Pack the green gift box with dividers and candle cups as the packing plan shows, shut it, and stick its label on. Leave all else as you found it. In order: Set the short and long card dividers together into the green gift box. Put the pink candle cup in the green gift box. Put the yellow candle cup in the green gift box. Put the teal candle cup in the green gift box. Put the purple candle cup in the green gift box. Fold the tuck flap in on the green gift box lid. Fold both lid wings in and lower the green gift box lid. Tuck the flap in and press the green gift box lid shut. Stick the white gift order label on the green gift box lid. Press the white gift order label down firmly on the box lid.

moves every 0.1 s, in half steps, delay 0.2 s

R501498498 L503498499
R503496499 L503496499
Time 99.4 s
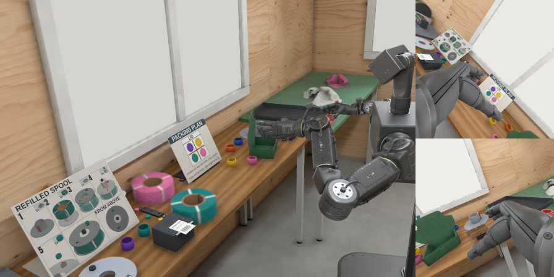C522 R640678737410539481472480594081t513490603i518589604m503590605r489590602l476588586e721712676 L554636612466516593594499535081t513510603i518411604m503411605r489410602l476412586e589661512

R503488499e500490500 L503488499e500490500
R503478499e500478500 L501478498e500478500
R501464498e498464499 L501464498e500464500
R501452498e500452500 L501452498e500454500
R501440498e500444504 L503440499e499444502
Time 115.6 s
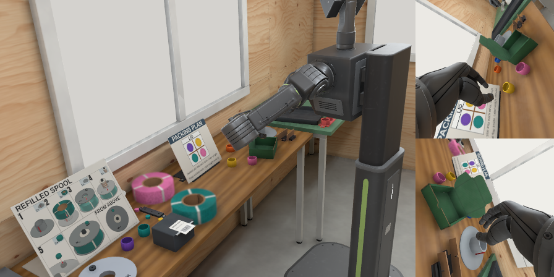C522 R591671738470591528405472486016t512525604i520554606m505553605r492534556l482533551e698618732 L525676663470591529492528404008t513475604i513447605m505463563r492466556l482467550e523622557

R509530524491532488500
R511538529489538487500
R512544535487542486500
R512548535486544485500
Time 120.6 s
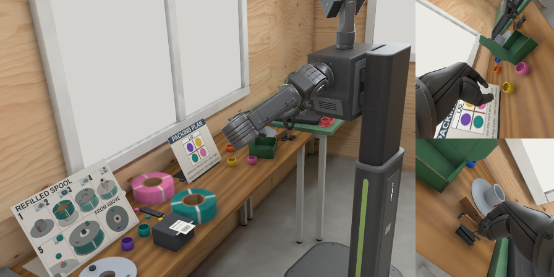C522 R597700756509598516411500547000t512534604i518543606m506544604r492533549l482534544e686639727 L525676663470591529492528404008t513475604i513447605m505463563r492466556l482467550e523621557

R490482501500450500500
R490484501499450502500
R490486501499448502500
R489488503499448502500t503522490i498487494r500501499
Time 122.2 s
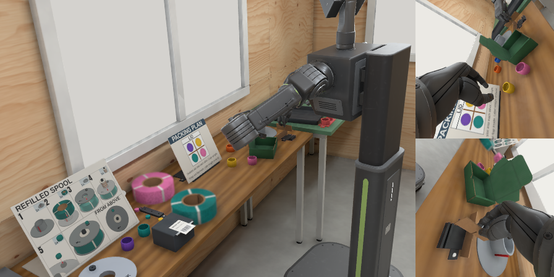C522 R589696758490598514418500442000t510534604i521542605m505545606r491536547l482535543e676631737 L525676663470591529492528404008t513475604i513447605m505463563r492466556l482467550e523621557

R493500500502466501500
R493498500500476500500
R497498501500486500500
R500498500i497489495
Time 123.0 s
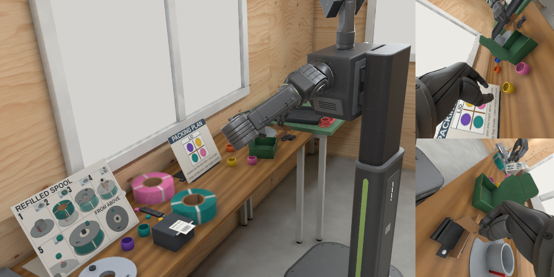C522 R587696758486598511437500423000t511534604i519543606m505545605r491536547l482535543e667632738 L525676663470591529492528404008t513475604i513447605m505463563r492466556l482467550e523621557

R503500499492506509500
R503502499489510512500
R504502500486510513500
R504502500486510513500
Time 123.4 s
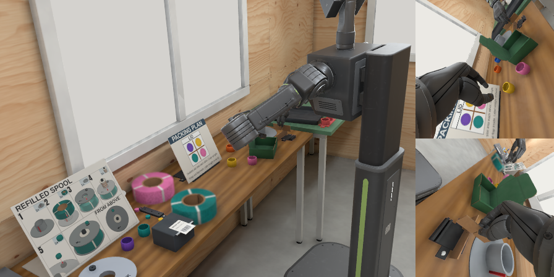C522 R587696758484598509435496424000t511534604i519543606m505545605r491536547l482535543e668632738 L525676663470591529492528404008t513475604i513447605m505463563r492466556l482467550e523621557

R503500499488510514500
R503500499
hold
hold
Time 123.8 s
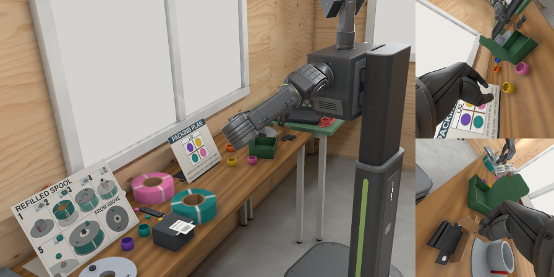C522 R587697758477597503432486428000t511534604i519543606m505545605r491536547l482535543e669634737 L525676663470591529492528404008t513475604i513447605m505463563r492466556l482467550e523621557

hold
hold
R501504498498500499500t505520491m499488493
R501510498
R499516497
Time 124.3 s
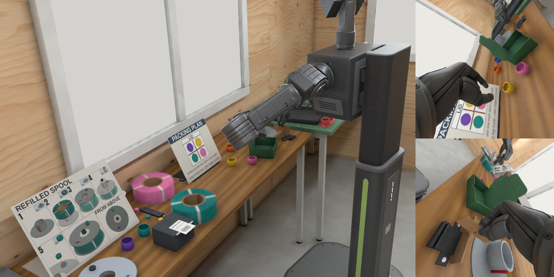C522 R587697758476597502431484429000t511534604i519543606m505545605r491536547l482535543e670635736 L525676663470591529492528404008t513475604i513447605m505463563r492466556l482467550e523621557

R501518498
R501520498
R501522498
R501524498
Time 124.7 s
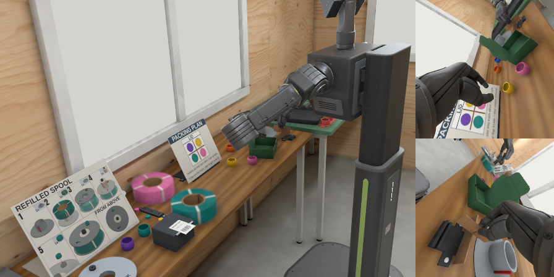C522 R587699758476597501431484429000t512534604i519543605m508544605r491536547l482535543e668636736 L525676663470591529492528404008t513475604i513447605m505463563r492466556l482467550e523621557

R501524498
R500518500
hold
R501506498
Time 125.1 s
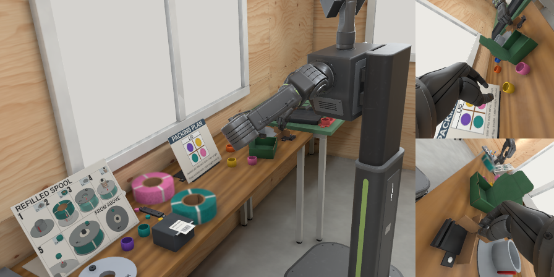C522 R587702758476597501431484429000t512534604i519543605m507544605r491536547l482535543e667637735 L525676663470591529492528404008t513475604i513447605m505463563r492466556l482467550e523621557

hold
hold
hold
R502486501t504521491m497488493
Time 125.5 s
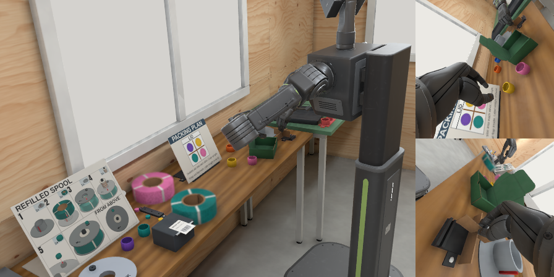C522 R587703758476597501431484429000t512534604i519543605m507544605r491536547l482535543e666638735 L525676663470591529492528404008t513475604i513447605m505463563r492466556l482467550e523621557

R498468499500498500500
R483446493502494501500
R463434481502488501500m500490494
R436430468503478499500t504522490m501492495e455480518
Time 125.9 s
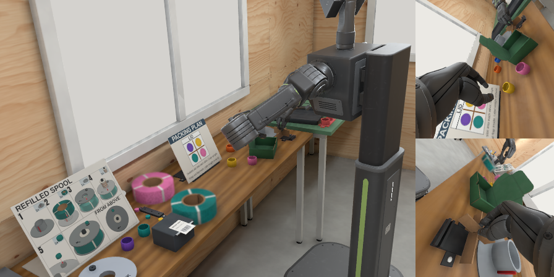C522 R587701758476597501432484429000t512533604i519543606m504543604r491536547l482535543e667637735 L525676663470591529492528404008t513475604i513447605m505463563r492466556l482467550e523621557

R415432451501470498500e430482517
R408446431501466498500
R416462410503466499500t503522490m499490494
R431482391503468499500
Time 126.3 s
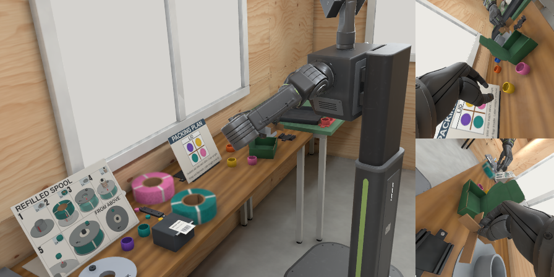C522 R577690753477597499440485421000t513533604i519543606m505543604r491536547l482535543e662634738 L526676663470591529492528404008t513475604i513447605m505463563r492466556l482467550e523622557

R445498379503472499500
R455508375503474499500
R460512380500478500500
R470512400500482500500
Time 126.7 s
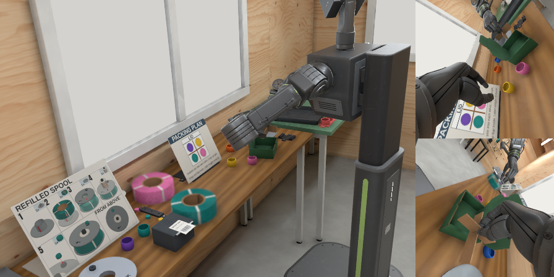C522 R565688737478597497455487412000t513533604i519543606m506543604r491536547l482535543e653635737 L525676663470591529492528404008t513475604i513447605m505463563r492466556l482467550e523622557

R478508423500486500500e474510489
R489504452
hold
hold
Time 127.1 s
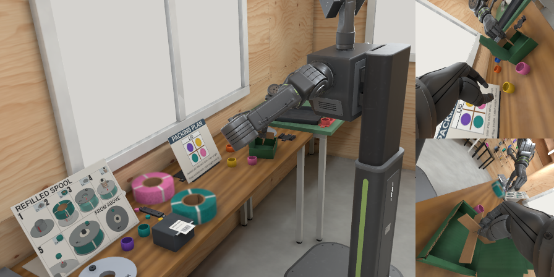C522 R560690721479598495463488408000t513533604i519543606m506543604r491536547l482535543e648638735 L525676663470591529492528404008t513475604i513447605m505463563r492466556l482467550e523622557

hold
R501500498
hold
R501502498
R499512502504502500500
R496524502508504498500
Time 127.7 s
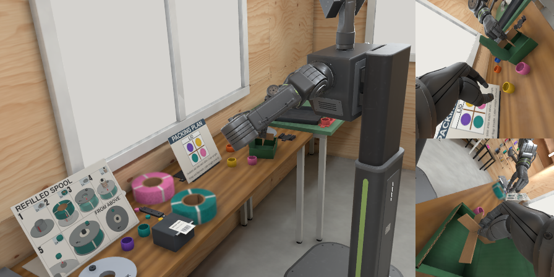C522 R560690719479598495465487407000t513533604i519543606m506543604r491536547l482535543e647638735 L525676663470591529492528404008t513475604i513447605m505463563r492466556l482467550e523622557

R496540502508506498500
R497552501
R500554500
R500550500
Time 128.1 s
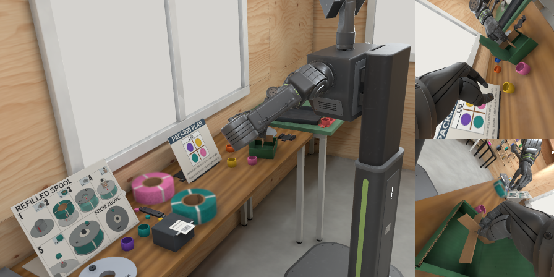C522 R559693720479598498463490408000t513533604i519543606m506543604r491536547l482535543e646639734 L525676663470591529492528404008t513475604i513447605m505463563r492466556l482467550e523622557

R500538500
R501528498
hold
R503508499
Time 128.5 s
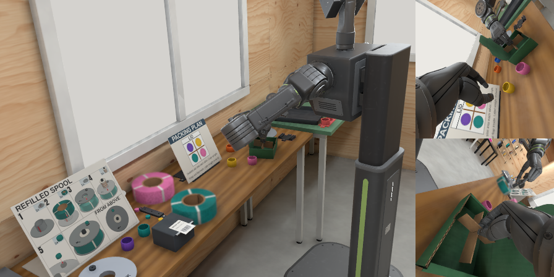C522 R559701720480598499462491408000t513533604i519543606m506543604r491536547l482535543e644642731 L525676663470591529492528404008t513475604i513447605m505463563r492466556l482467550e523622557

hold
hold
hold
hold
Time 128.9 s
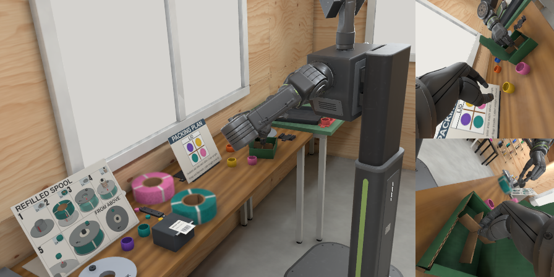C522 R559703720479598499462491408000t513533604i519543606m506543604r491536547l482535543e644643731 L525676663470591529492528404008t513475604i513447605m505463563r492466556l482467550e523622557

hold
R502500501
hold
Rt502522491i498490496
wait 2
Rt501511496i499494498m499495498
Rt500500499i499500500m500499500
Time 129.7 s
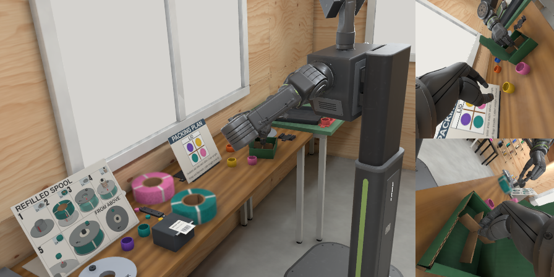C522 R559703720480598499462491408000t512534605i520543606m506543604r491536547l482535543e644643731 L525676663470591529492528404008t513475604i513447605m505463563r492466556l482467550e523622557

Rt500499500i499501500m500501500
Rt500499500i500502500m500501499
Rt500498500i500503500m500502499
Rt500497500m500503500
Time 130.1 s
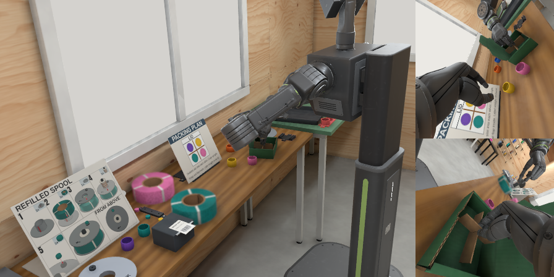C522 R559703720480598499462491408000t512532605i519545606m506544605r491536547l482535543e644643731 L525676663470591529492528404008t513475604i513447605m505463563r492466556l482467550e523622557

Rt500495500i500505500m500505501r500500501l500500501
Rt501495500r500498505l501498503
Rt501495499i501503499m499502500r500499504l501498504
Rt501496500m499501500l500499502
